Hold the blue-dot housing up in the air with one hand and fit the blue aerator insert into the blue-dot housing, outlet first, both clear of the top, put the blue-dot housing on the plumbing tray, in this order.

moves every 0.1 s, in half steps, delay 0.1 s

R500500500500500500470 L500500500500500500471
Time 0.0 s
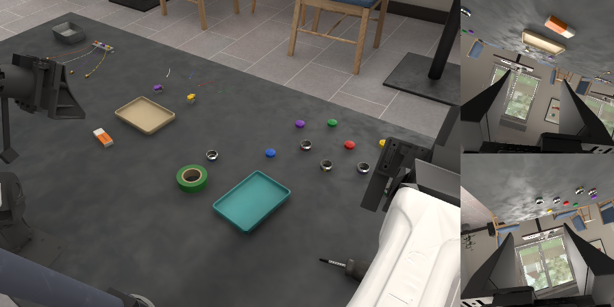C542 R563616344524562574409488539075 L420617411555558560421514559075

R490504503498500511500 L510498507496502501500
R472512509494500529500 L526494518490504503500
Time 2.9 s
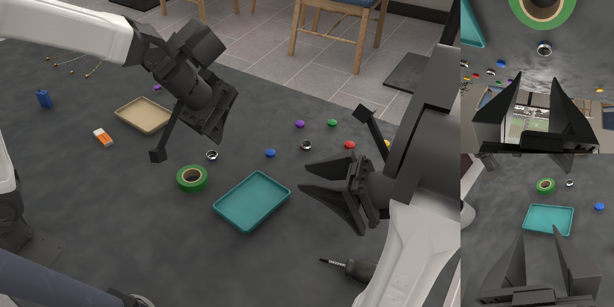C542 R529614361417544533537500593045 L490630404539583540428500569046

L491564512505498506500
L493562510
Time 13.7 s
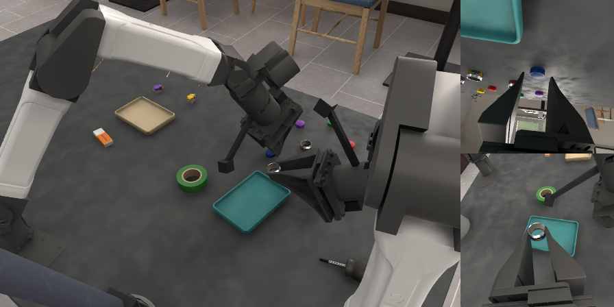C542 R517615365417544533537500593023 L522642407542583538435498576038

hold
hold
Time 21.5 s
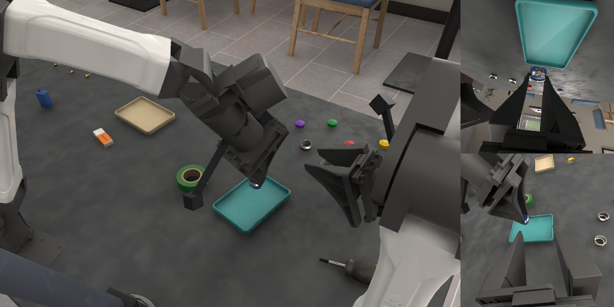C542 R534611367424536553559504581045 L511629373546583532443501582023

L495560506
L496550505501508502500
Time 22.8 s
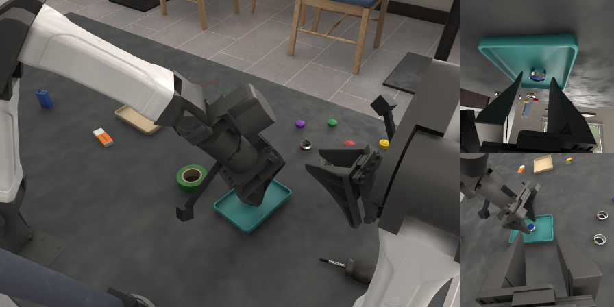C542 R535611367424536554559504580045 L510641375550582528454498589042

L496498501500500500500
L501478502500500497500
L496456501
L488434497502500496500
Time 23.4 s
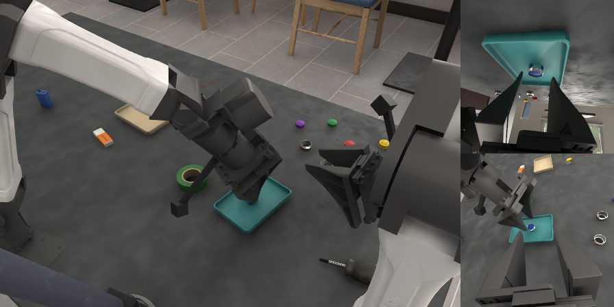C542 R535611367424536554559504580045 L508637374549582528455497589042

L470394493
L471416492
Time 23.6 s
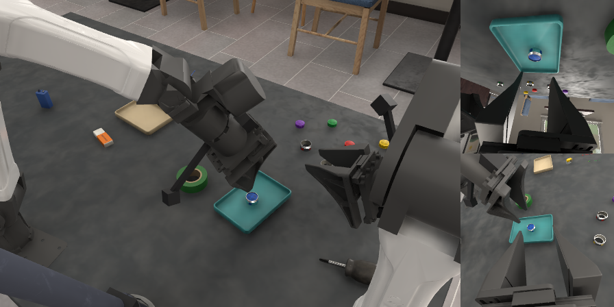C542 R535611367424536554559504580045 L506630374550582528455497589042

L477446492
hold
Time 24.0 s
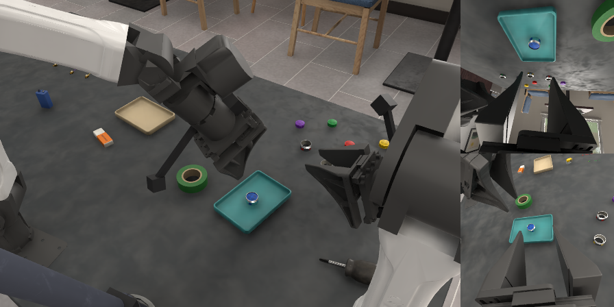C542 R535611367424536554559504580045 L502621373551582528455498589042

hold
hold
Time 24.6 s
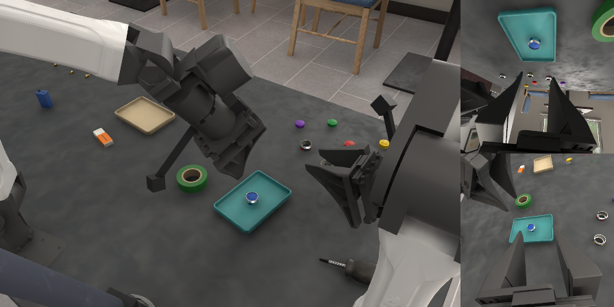C542 R535611367424536554559504580045 L502621373551582528455498589042

hold
hold
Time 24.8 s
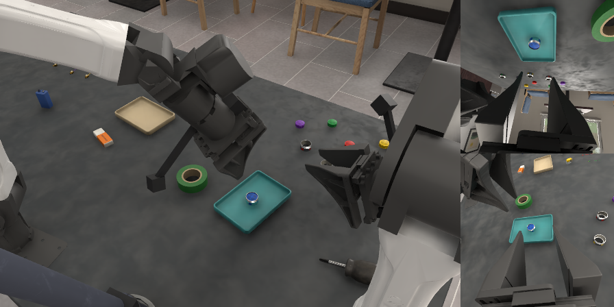C542 R535611367424536554559504580045 L502621373551582528455498589042

hold
hold
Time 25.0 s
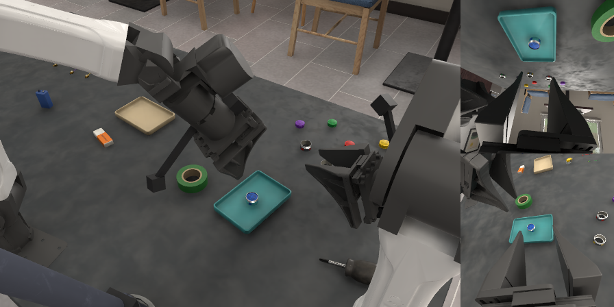C542 R535611367424536554559504580045 L502621373551582528455498589042

done
